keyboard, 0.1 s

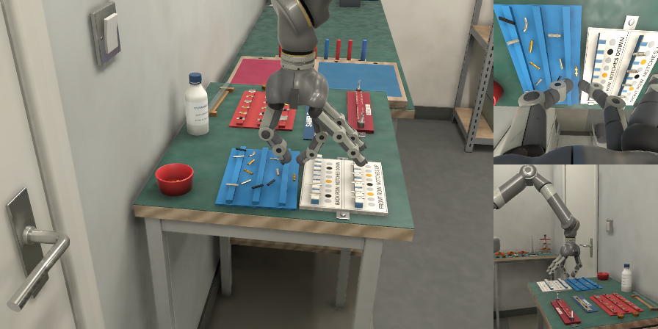R 90 470 883, 1 100 0, 99 -1 -16, 8, tips 0 -17 176, 30 125 157, 0 14 178, -30 124 157. Base. Camera 536, 0 49 87, 100 1 0

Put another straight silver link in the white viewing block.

> a21 s6
